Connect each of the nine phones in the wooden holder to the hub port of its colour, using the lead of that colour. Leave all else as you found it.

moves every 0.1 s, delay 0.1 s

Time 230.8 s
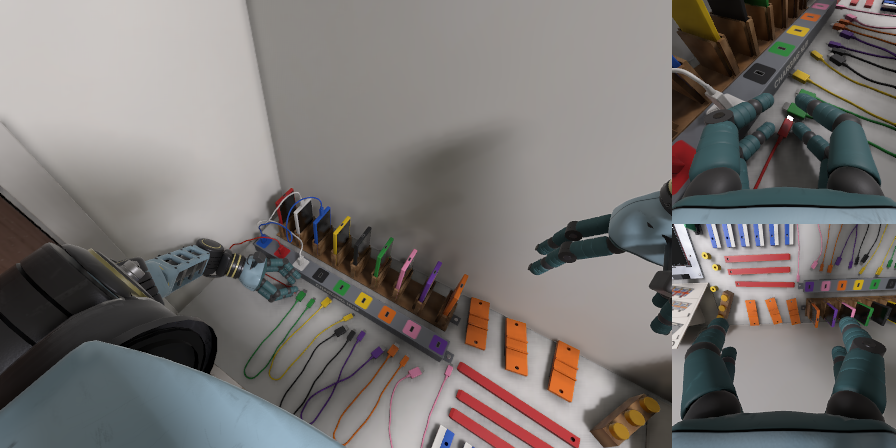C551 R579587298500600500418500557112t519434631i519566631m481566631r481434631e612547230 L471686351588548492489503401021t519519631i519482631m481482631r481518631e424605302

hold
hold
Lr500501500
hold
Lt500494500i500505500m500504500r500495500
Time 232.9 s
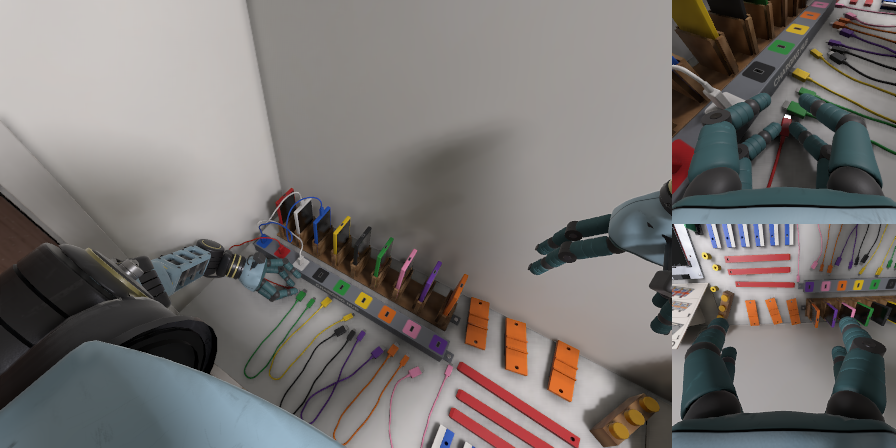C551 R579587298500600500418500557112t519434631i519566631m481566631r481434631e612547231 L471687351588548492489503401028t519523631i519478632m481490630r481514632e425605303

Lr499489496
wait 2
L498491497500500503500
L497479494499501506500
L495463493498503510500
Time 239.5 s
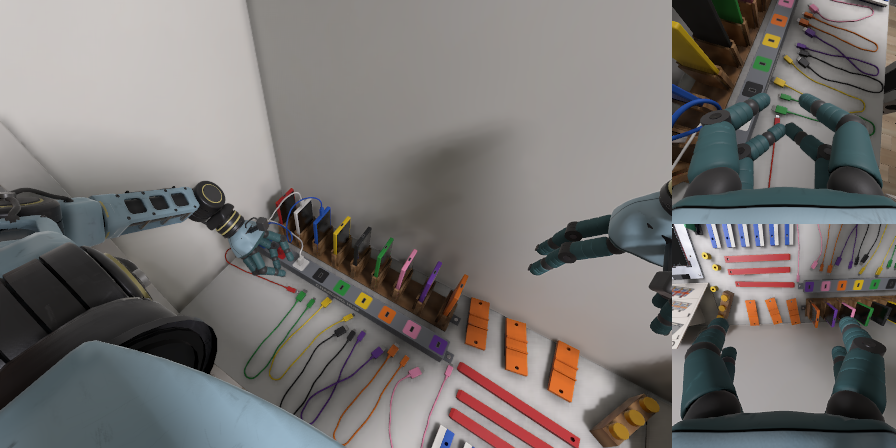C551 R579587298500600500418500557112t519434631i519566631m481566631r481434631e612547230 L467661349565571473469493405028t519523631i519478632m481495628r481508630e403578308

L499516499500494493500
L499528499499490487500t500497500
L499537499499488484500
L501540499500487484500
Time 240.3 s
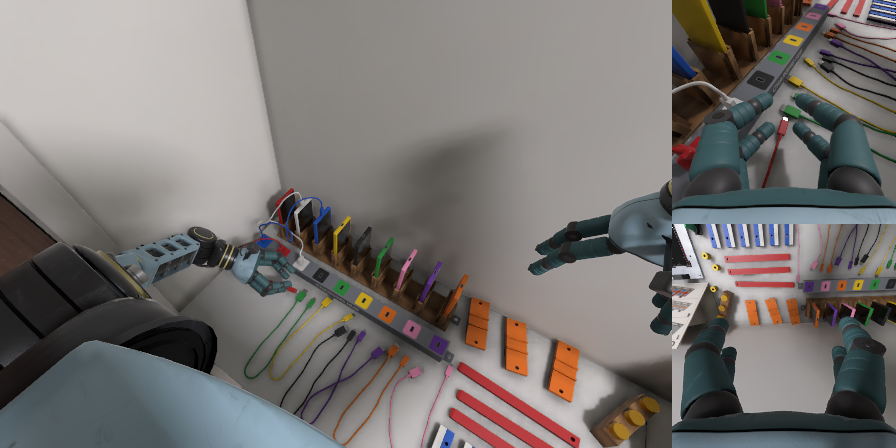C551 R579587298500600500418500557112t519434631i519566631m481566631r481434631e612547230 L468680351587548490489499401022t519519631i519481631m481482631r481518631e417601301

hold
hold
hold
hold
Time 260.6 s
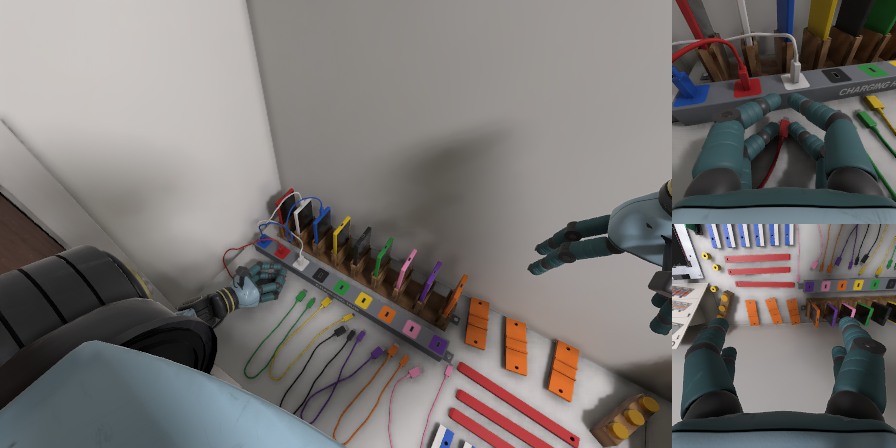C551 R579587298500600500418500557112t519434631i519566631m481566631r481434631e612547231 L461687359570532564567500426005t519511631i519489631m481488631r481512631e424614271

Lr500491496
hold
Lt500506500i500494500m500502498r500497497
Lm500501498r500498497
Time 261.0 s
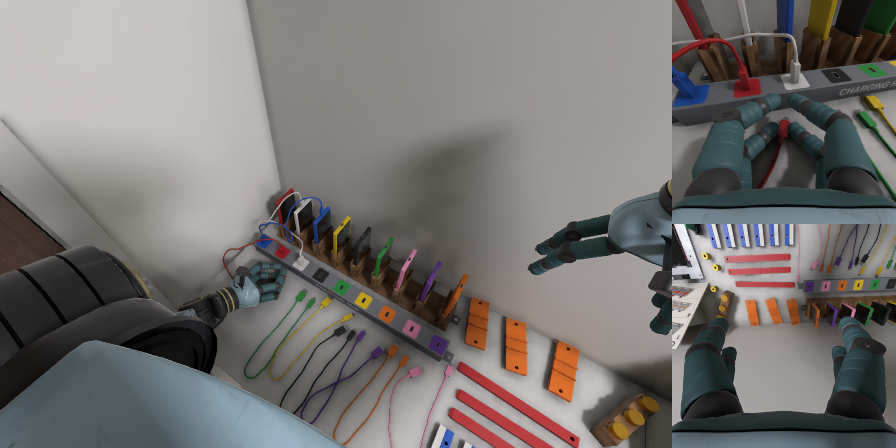C551 R579587298500600500418500557112t519434631i519566631m481566631r481434631e612547231 L461687359570532564567500426007t519512631i519488631m481487631r481512631e424614271

Lm500500498r500499497
Lm500500498r500499498
L500500499500501500500m500499499r500500499
L499499499500505500500r500501500
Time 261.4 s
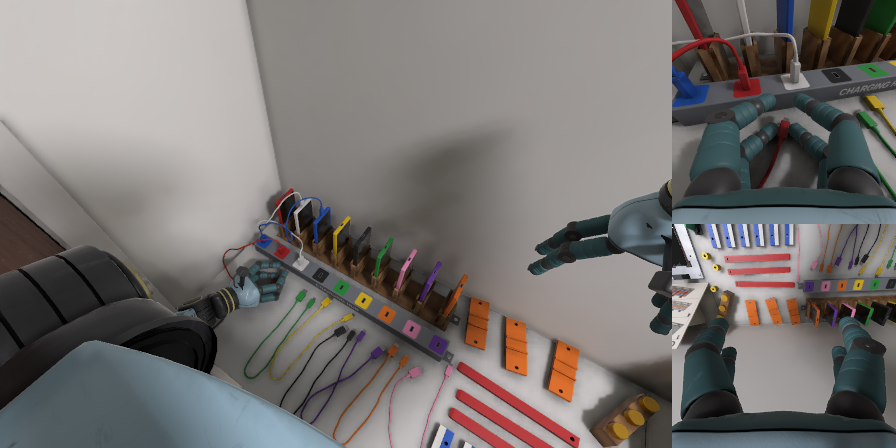C551 R579587298500600500418500557112t519434631i519566631m481566631r481434631e612547231 L461687359570532564567500426017t519517631i519483631m481486630r481513629e424614271

L498499499500511500500m500499500
L497499500500514500500m500499500r500503501
L496500500500514500500m500498501r500503502
L497500500500510500500
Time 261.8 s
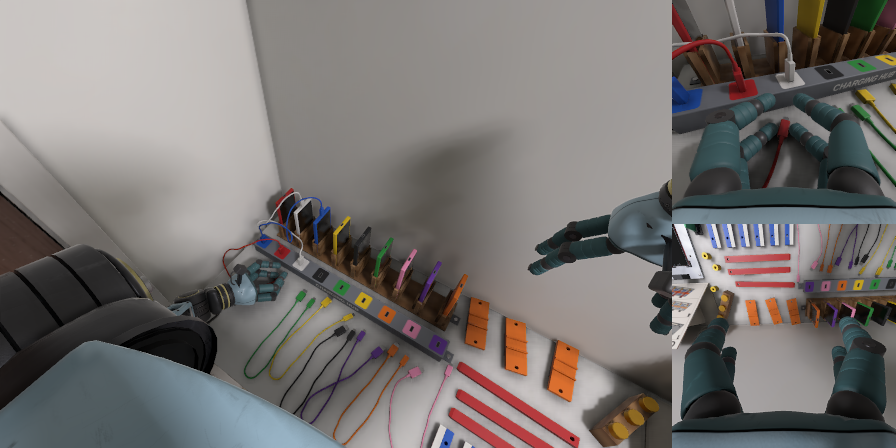C551 R579587298500600500418500557112t519434631i519566631m481566631r481434631e612547231 L461687358579532553556500417017t519517631i519483631m481485630r481515630e423613278

hold
Lm500499501
Lm500499501
Lm500499501r500501500
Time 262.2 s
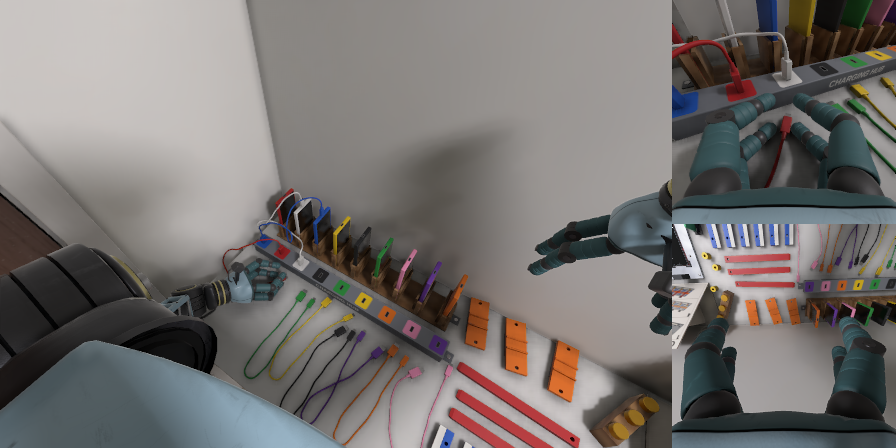C551 R579587298500600500418500557112t519434631i519566631m481566631r481434631e612547231 L460687358581532549552499415017t519517631i519483631m481483631r481516631e423613281

Lm500499501
hold
hold
hold
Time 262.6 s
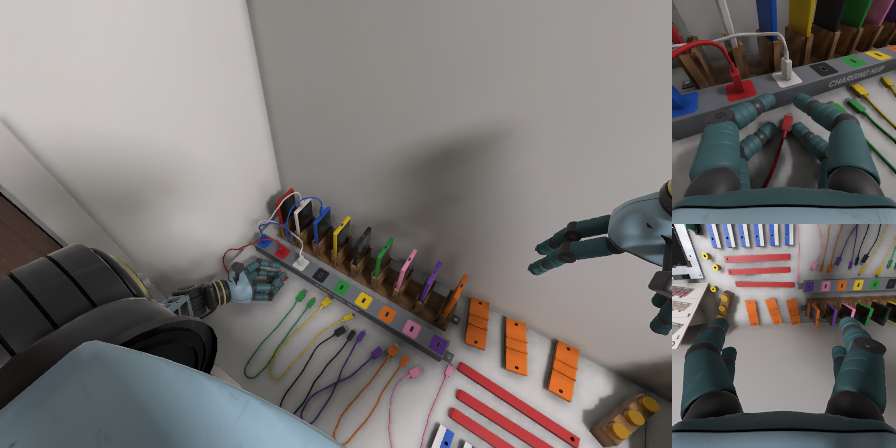C551 R579587298500600500418500557112t519434631i519566631m481566631r481434631e612547231 L460687358581532549552499415017t519517631i519483631m481483631r481517631e423613281

L501499499500504500500
L502500500501509500500
L503500500501512499500m500499500
L503500500500513499500
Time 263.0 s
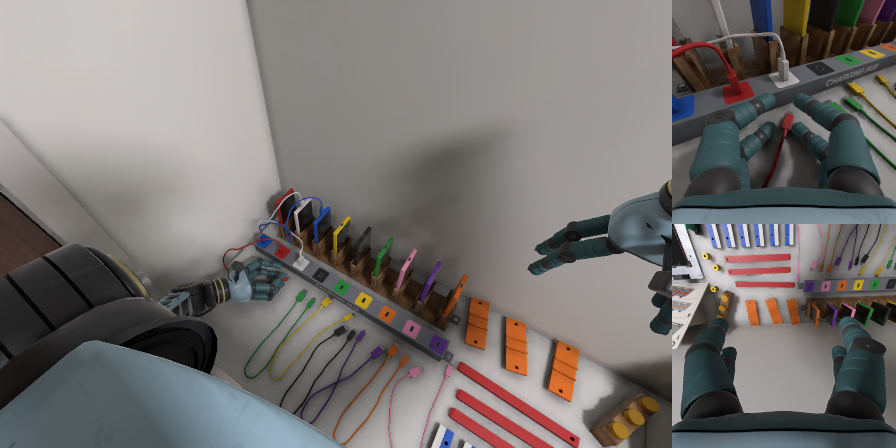C551 R579587298500600500418500557112t519434631i519566631m481566631r481434631e612547231 L461687359585531543545500411017t519517631i519483631m481483631r481517631e424612286

hold
L501500499500505500500
hold
hold
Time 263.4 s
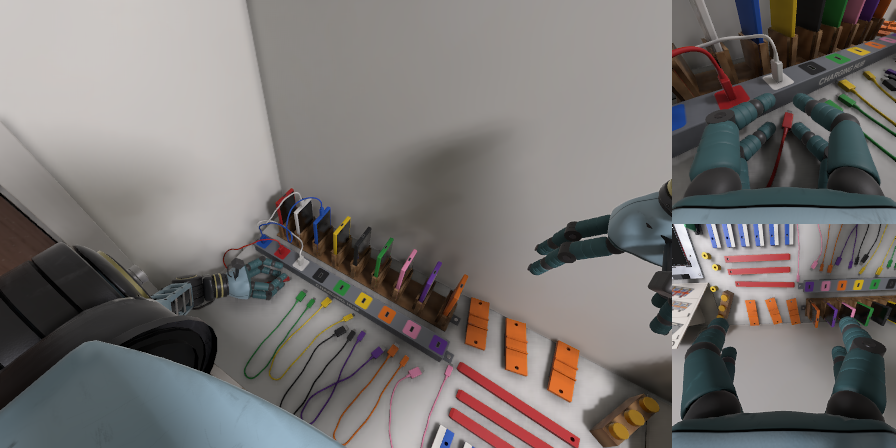C551 R579587298500600500418500557112t519434631i519566631m481566631r481434631e612547231 L461687358588530536538500407017t519517631i519483631m481483631r481517631e427611292

hold
L501499500498501503500r500500501
L503498500497502506500m500501500
L507498499498505506500
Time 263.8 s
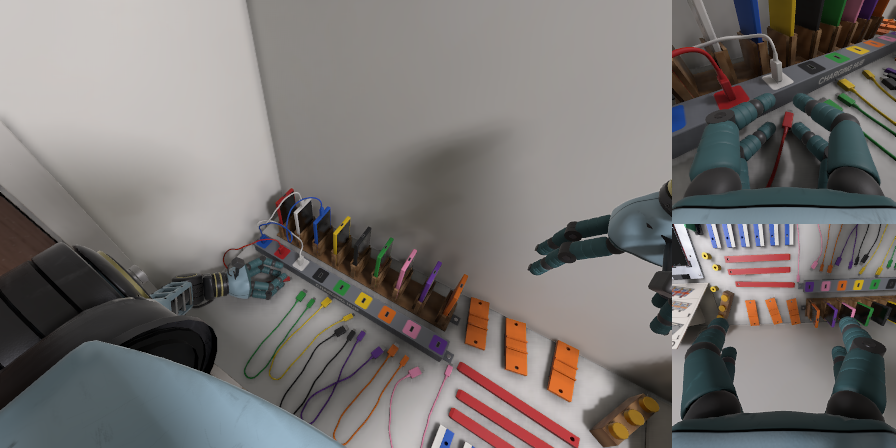C551 R579587298500600500418500557112t519434631i519566631m481566631r481434631e612547231 L462687359588534534536500407017t519517631i519483631m481483631r481517631e425611291

L509498498499507504500
L507500499500507500500
L505500499501505498500
Lr500500499
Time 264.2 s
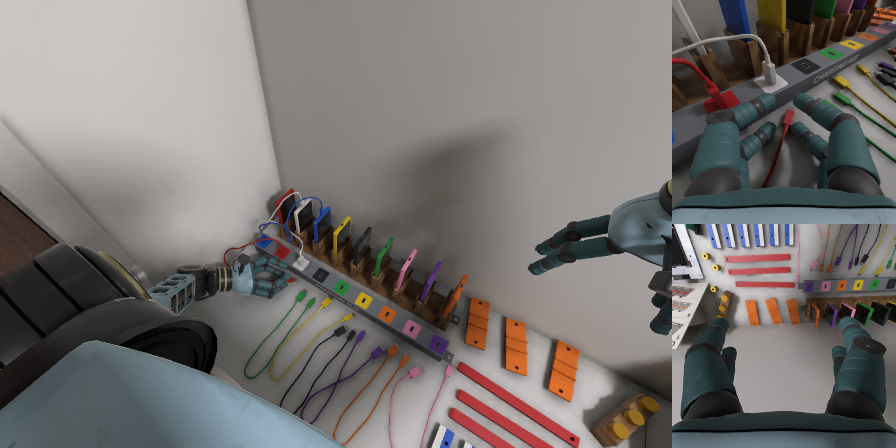C551 R579587298500600500418500557112t519434631i519566631m481566631r481434631e612547231 L464687358589536527529500404017t519517631i519483631m481483631r481517632e426610294

Lm500499500
hold
hold
L500500499r500501500
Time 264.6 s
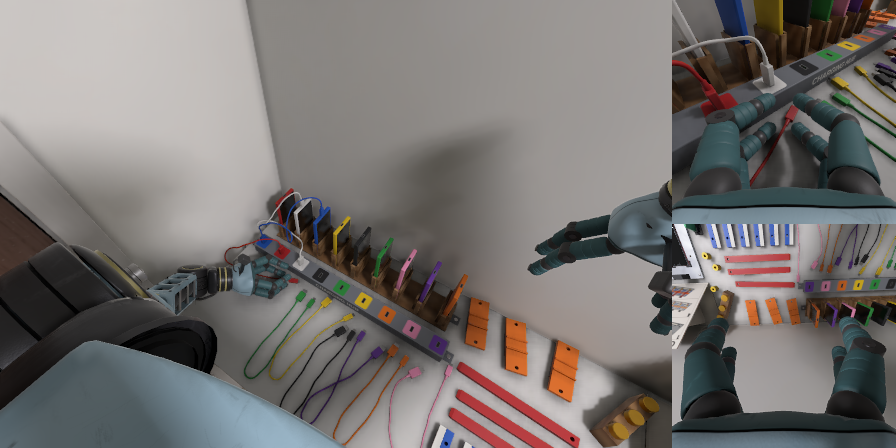C551 R579587298500600500418500557112t519434631i519566631m481566631r481434631e612547231 L464687358590535527529500404017t519517631i519483631m481483631r481516631e426610294

hold
hold
hold
Lr500501501
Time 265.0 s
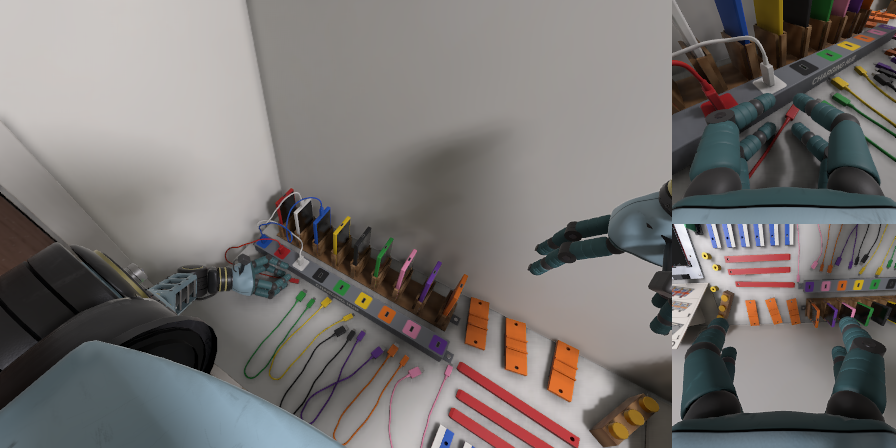C551 R579587298500600500418500557112t519434631i519566631m481566631r481434631e612547231 L464687358590535527528500404017t519517631i519483631m481483631r481517631e427610295

Lt500502500i500498500m500498500r500502501
L502498498500501500500r500503501
L504496498499502501500t500501500i500499500m500497500
L508494498499502502500
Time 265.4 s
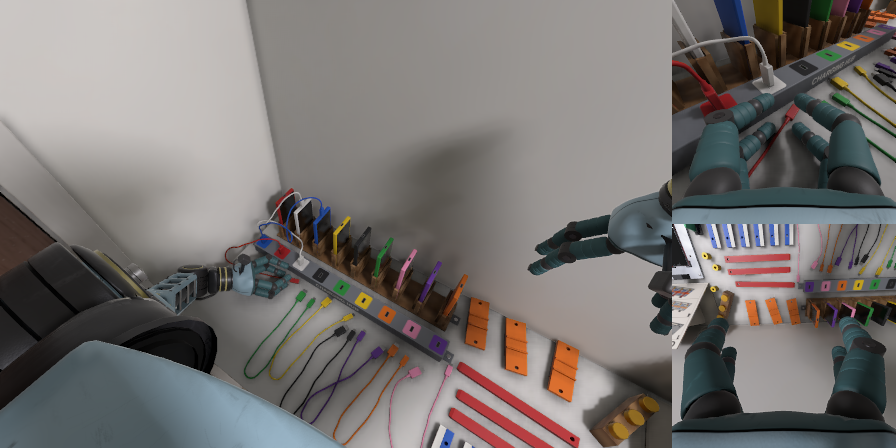C551 R579587298500600500418500557112t519434631i519566631m481566631r481434631e612547231 L465687358590535526527500404020t519518631i519482631m481482631r481518631e426610294

L510493497499503502500m500499500r500501500
L513494496500503502500m500501500r500499500
L514497497500503502500
L513500498500503502500
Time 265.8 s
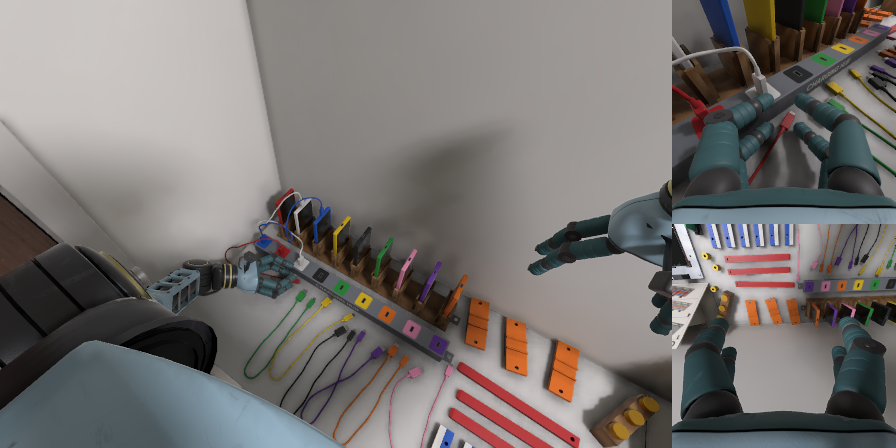C551 R579587298500600500418500557112t519434631i519566631m481566631r481434631e612547231 L469685357590538522524500403020t519518631i519482631m481481631r481519631e423610291

L510503498
L506505499499501501500
L503504499
L501502499
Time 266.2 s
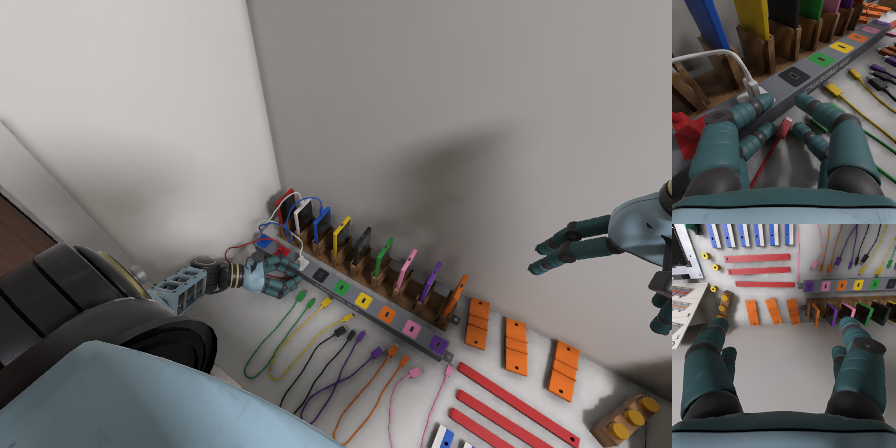C551 R579587298500600500418500557112t519434631i519566631m481566631r481434631e612547231 L472687357590539520522499403020t519518631i519482631m481483630r481518631e425611292

Lm500498501
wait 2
L499500500t500495500i500505500m500504501r500494500
L498500500
Lt500495500i500505500m500505500
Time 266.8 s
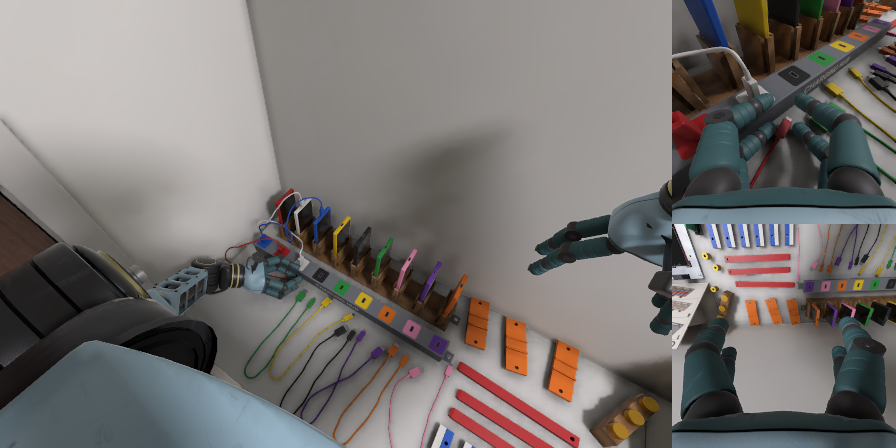C551 R579587298500600500418500557112t519434631i519566631m481566631r481434631e612547231 L472687357590539520522499403016t519516631i519484631m481484631r481516632e425611293

Lt500499499i500501499m500502499r500498499
Lt500496498i500507497m500509496r500492496
Lt500491496i500514494m500516493r500484493
Lt500487494i500521490m500523489r500478489
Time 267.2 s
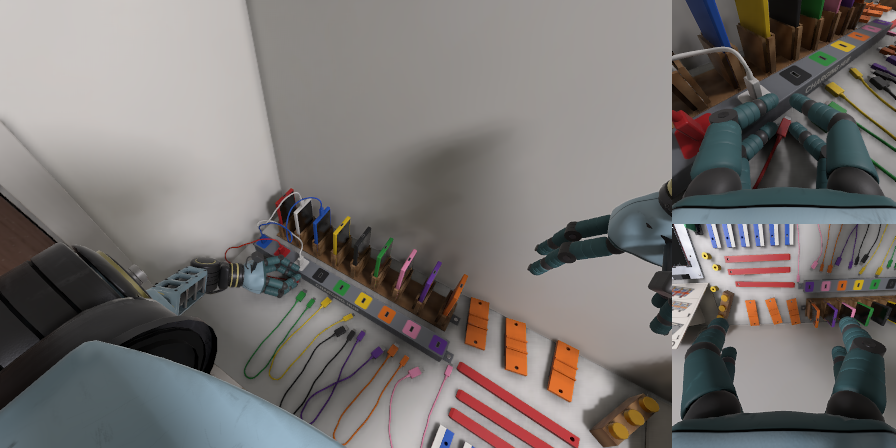C551 R579587298500600500418500557112t519434631i519566631m481566631r481434631e612547231 L471687357590539520522499403006t519512630i519489630m481486631r481512631e425610293

Li500516492m500523489r500478489
Lt500515503i500489503m500512495r500488495
Li500489503
hold
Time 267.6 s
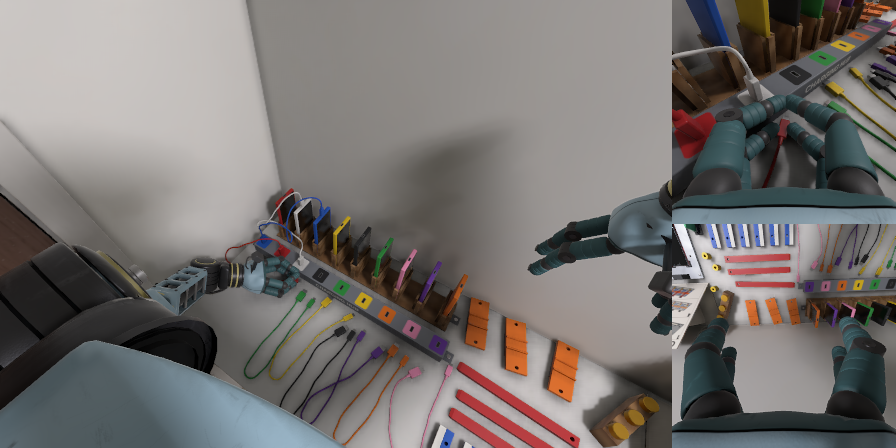C551 R579587298500600500418500557112t519434631i519566631m481566631r481434631e612547231 L471687357590539520522499403003t519512629i519493628m481488630r481511630e425610293

Li500490502r500487494
Lt500502500i500490501
Li500492501
hold
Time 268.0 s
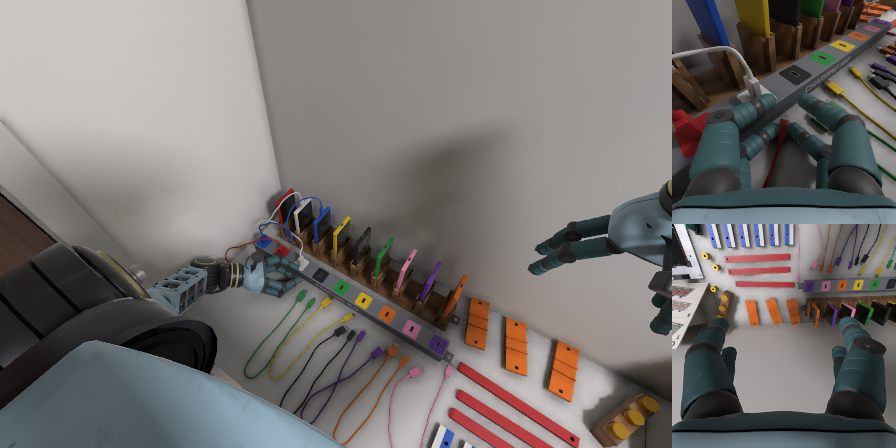C551 R579587298500600500418500557112t519434631i519566631m481566631r481434631e612547231 L471687357590539520522499403025t519522631i519481631m481487630r481511630e425610293

hold
hold
L498499497501497498500
L496499495502494496500
L495499493502490494500
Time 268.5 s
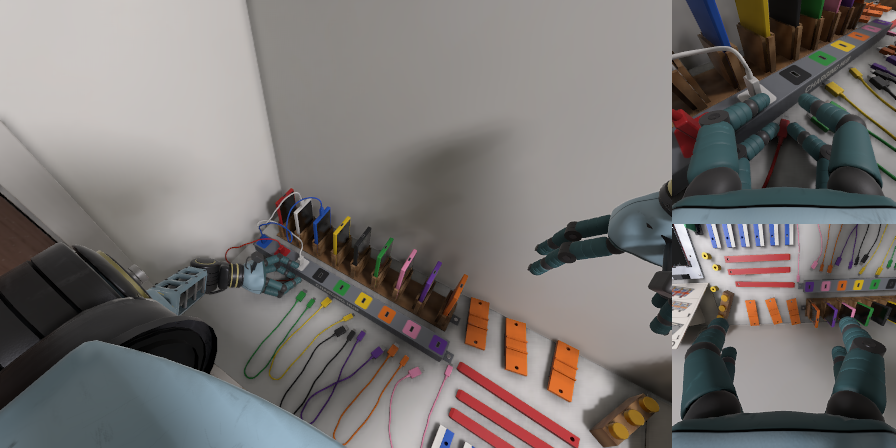C551 R579587298500600500418500557112t519434631i519566631m481566631r481434631e612547230 L471687357590538522524499403028t519522631i519478631m481487630r481511630e425611291

L494500492502489494500
L495501493502490495500
L496502495502492496500
L498503496
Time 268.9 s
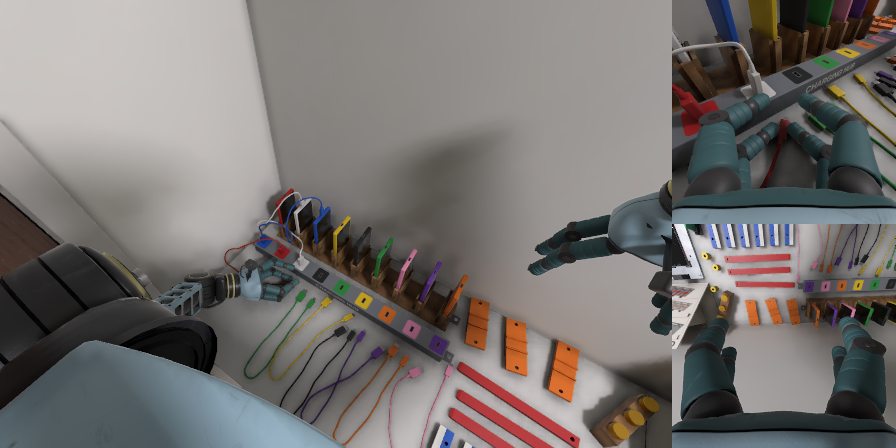C551 R579587298500600500418500557112t519434631i519566631m481566631r481434631e612547231 L469687355589532534536500407028t519522631i519478631m481487630r481511630e425613286

L499503498
L500501498
L500500498
hold
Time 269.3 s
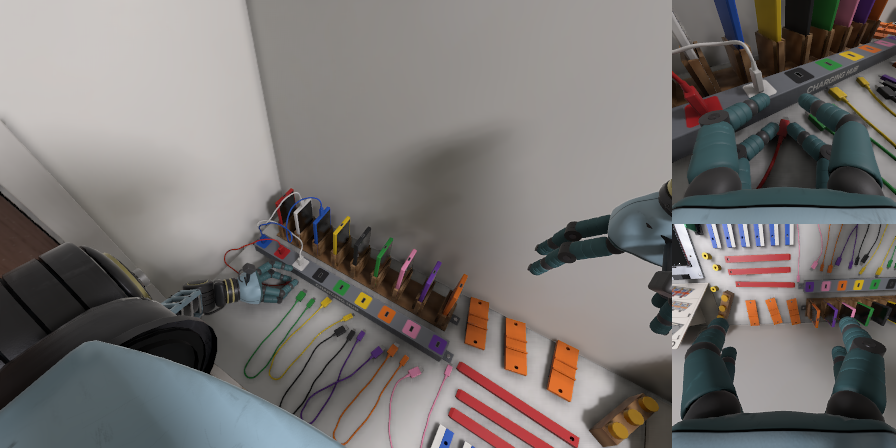C551 R579587298500600500418500557112t519434631i519566631m481566631r481434631e612547231 L469687355588530537538500408028t519522631i519478631m481487630r481511630e426613285

hold
hold
hold
L499496498
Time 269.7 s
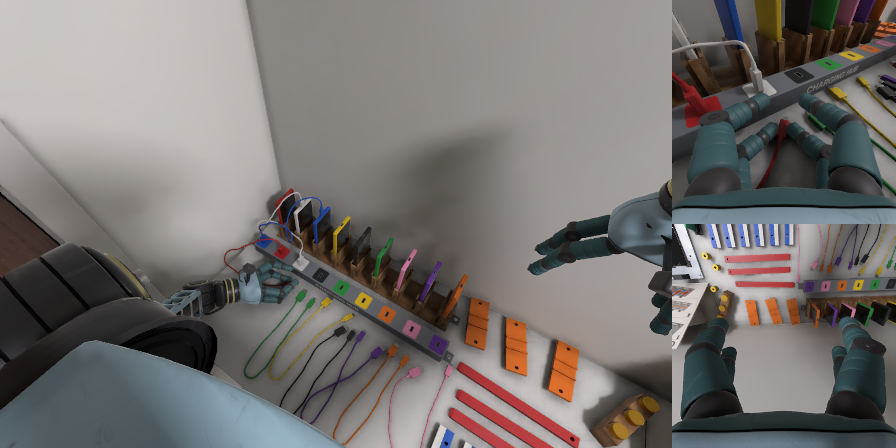C551 R579587298500600500418500557112t519434631i519566631m481566631r481434631e612547231 L469687355588530537538500408028t519522631i519478631m481487630r481511630e426613285

L498492497e489496494
L497487495499500502500
L497485494499500503500
L498487495
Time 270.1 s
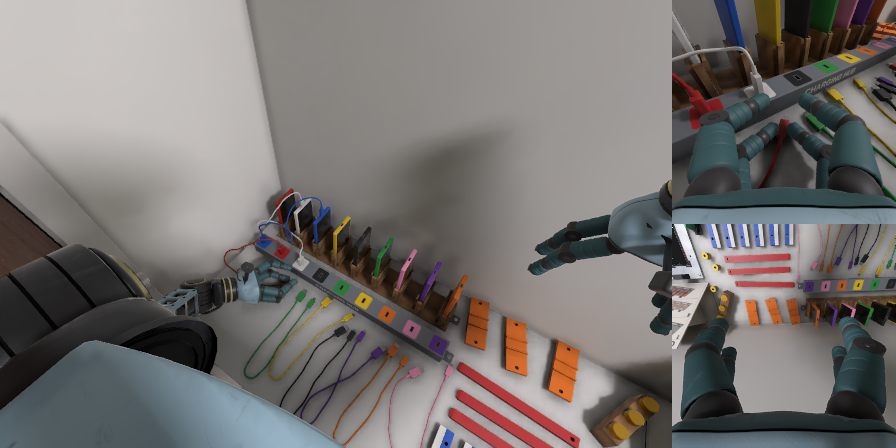C551 R579587298500600500418500557112t519434631i519566631m481566631r481434631e612547230 L468684354587532536538500408028t519522631i519478631m481487630r481511630e420611280

hold
hold
hold
hold
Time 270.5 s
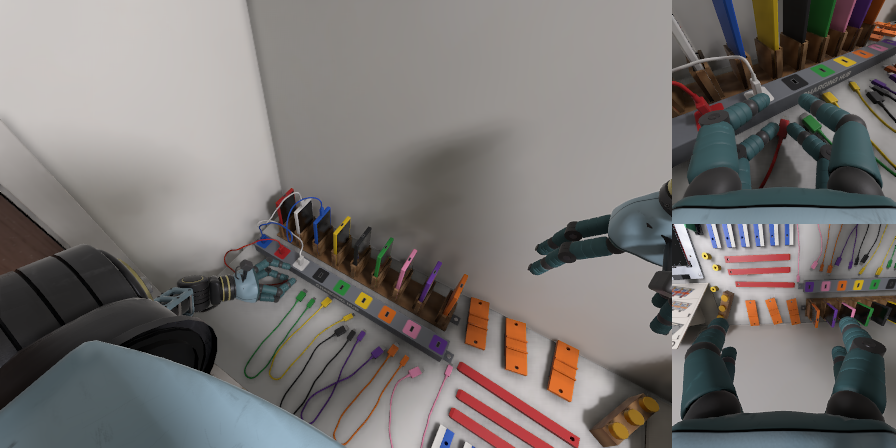C551 R579587298500600500418500558112t519434631i519566631m481566631r481434631e612547231 L468682353587533536538500408028t519522631i519478631m481487630r481511630e418610279

L499489496500502503500
L498478494499505506500
L497466494497511511500
L498460495496517515500
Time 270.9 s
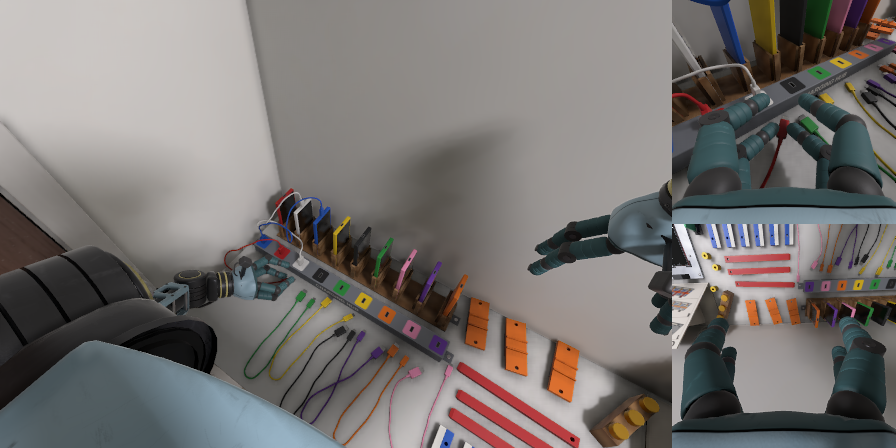C551 R579587298500600500418500557112t519434631i519566631m481566631r481434631e612547231 L467676352587540531533501406028t519522631i519478631m481487630r481511630e411605277

L500459499495522518500e460450535
L501461502495526519500
L501464504495528519500
L500466504496529519500
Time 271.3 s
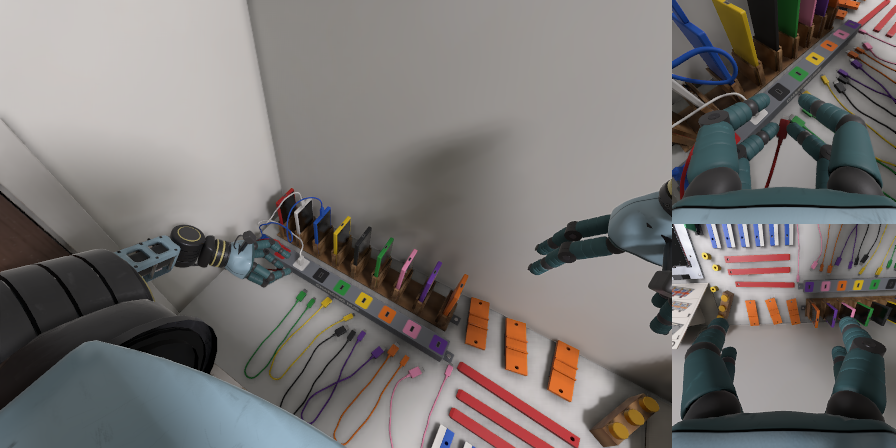C551 R579587298500600500418500558112t519434631i519566631m481566631r481434631e613547231 L467663352580560503504499400028t519522631i519478631m481487630r481511630e399588291

L500467504498529520500
L499468504500529520500
L498469504502529520500
L497470504503529519500
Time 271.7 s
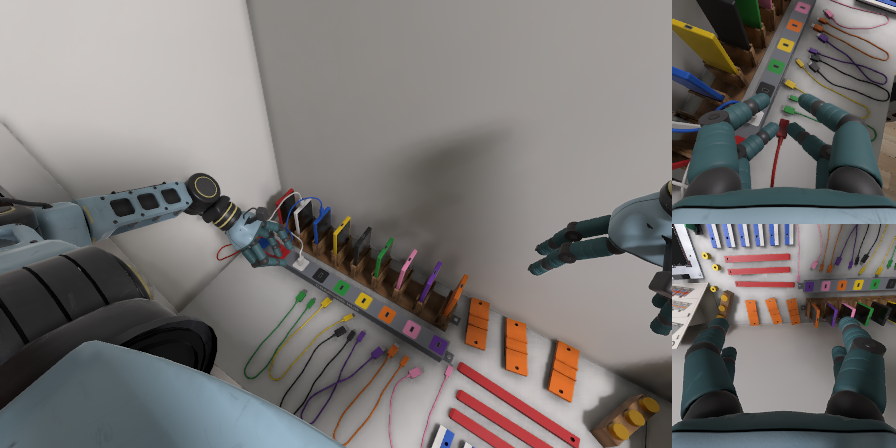C551 R579587298500600500418500557112t519434631i519566631m481566631r481434631e612547230 L467653353560577477470495405028t519522631i519478631m481487630r481511630e400575306

L497470504505529519500
L498470504506529519500
L498471504508529518500
L498471504510529517500
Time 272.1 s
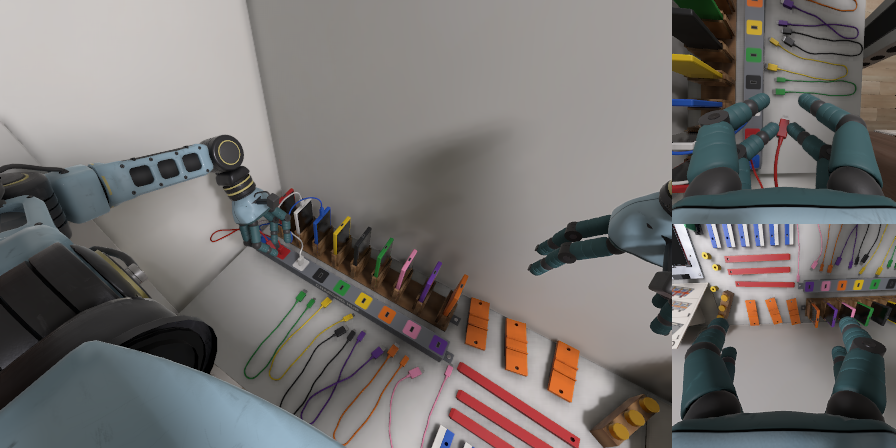C551 R579587298500600500418500557112t519434631i519566631m481566631r481434631e612547230 L465643354530590467440491421028t519522631i519478631m481487630r481511630e405573313

L498470506512528516500
L498470507514528515500
L498469511517527514500
L498468516520525513500
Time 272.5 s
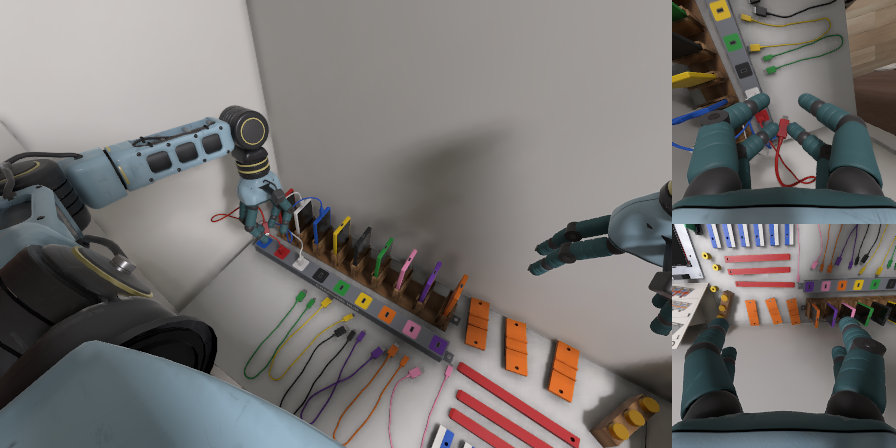C551 R579587298500600500418500557112t519434631i519566631m481566631r481434631e612547230 L464633358502598478418489444028t519522631i519478631m481487630r481511630e408572316

L499466527523518511500
L501467537525509508500
L504473546523495503500
L508482551520483498500
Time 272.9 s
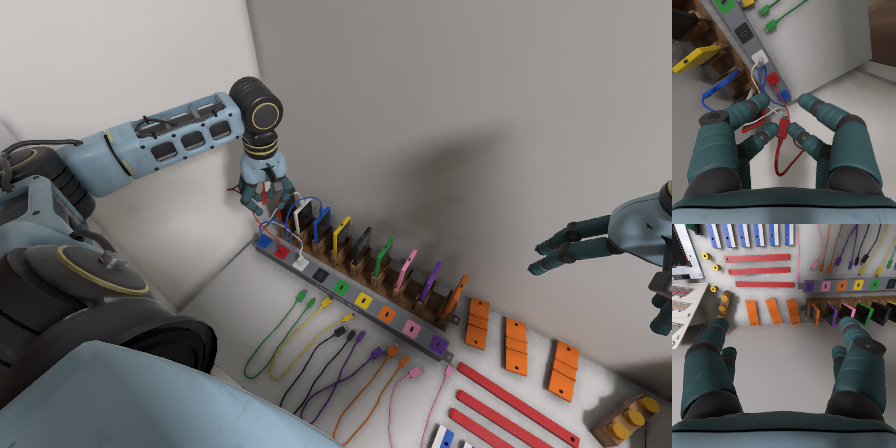C551 R579587298500600500418500557112t519434631i519566631m481566631r481434631e612547230 L463622371490599507412494453028t519522631i519478631m481487630r481511630e409570319

L510491553517474495500
L512500552516470495500
L512514548516470496500
L511529542515473497500
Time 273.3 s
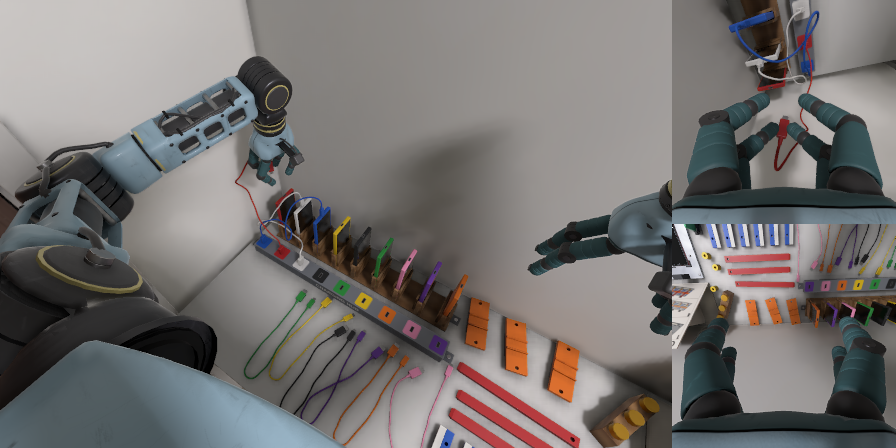C551 R579587298500600500418500557112t519434631i519566631m481566631r481434631e612547230 L467621390490597522432510427028t519522631i519478631m481487630r481511630e419577323

L509545529513481499500
L506555516510489500500
L503556505507495501500
L502550500505498501500
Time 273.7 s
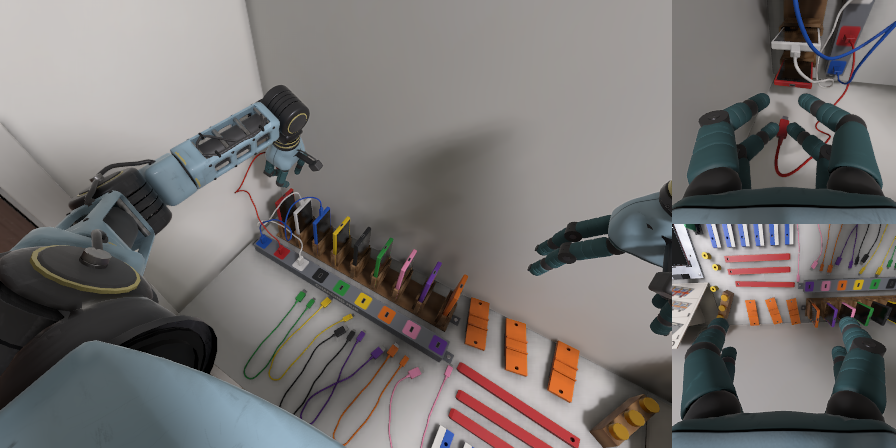C551 R579587298500600500418500557112t519434631i519566631m481566631r481434631e612547230 L469638399485594532446519418028t519522631i519478631m481487630r481511630e427585323

L501539497504500501500
L500528497
L500516497
hold
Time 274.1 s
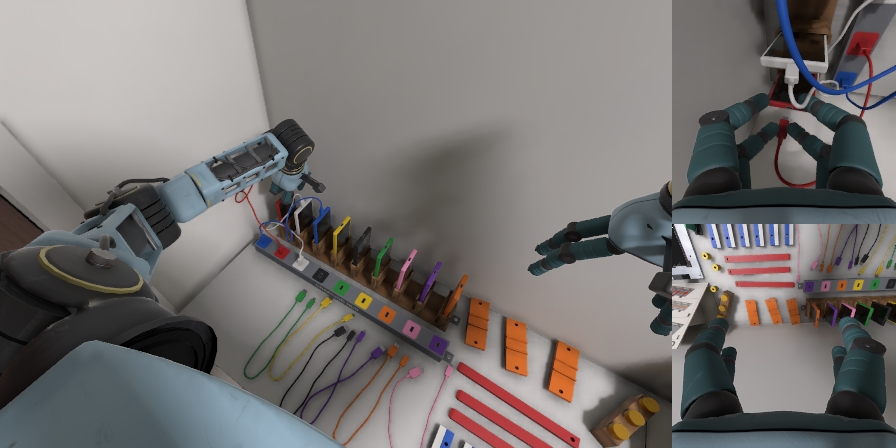C551 R579587298500600500418500557112t519434631i519566631m481566631r481434631e612547230 L470649399484592535445522419028t519522631i519478631m481487630r481511630e428589322

L500502498
hold
hold
L498498495
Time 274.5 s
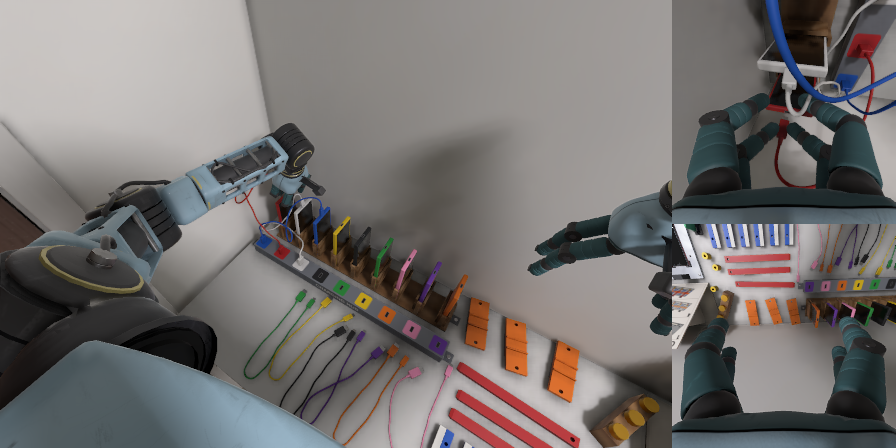C551 R579587298500600500418500557112t519434631i519566631m481566631r481434631e612547230 L470650399485592535445522419028t519522631i519478631m481487630r481511630e428589322

L496498492
L495497491
L495497492
L497498494
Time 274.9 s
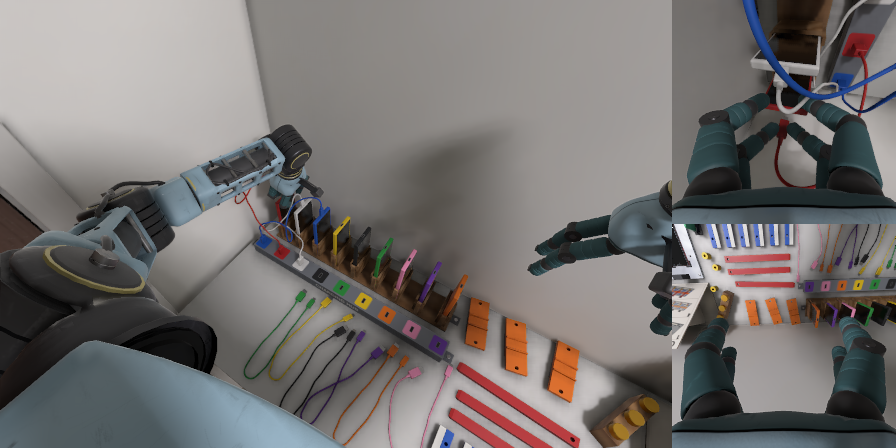C551 R579587298500600500418500557112t519434631i519566631m481566631r481434631e612547230 L468649397485592535445522419028t519522631i519478631m481487630r481511630e426588320

hold
hold
hold
L503501501499499500500
L505502503499498501500
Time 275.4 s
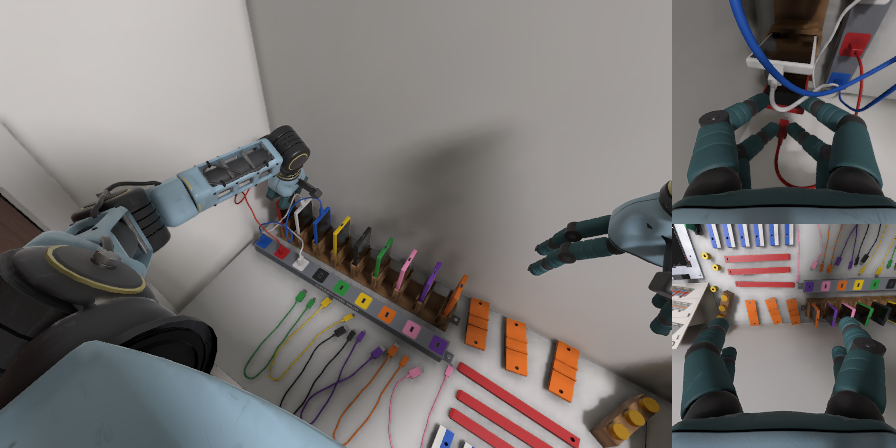C551 R579587298500600500418500557112t519434631i519566631m481566631r481434631e612547230 L468649396485592535446522419028t519522631i519478631m481487630r481511630e425588320

L507503504498498501500
L507504504498498501500
L504503503
L501503501
